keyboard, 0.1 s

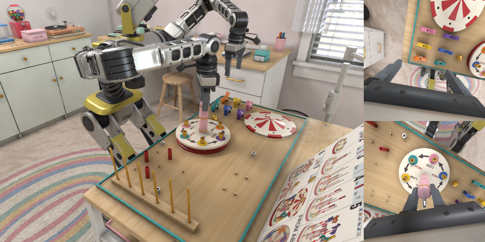R 80 377 773, 0 100 0, -8 0 100, 31. L 231 342 1063, 0 100 0, -56 0 -83, 110. Base. Camera 527, 0 50 87, 100 0 0

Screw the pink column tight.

R> e12 x8
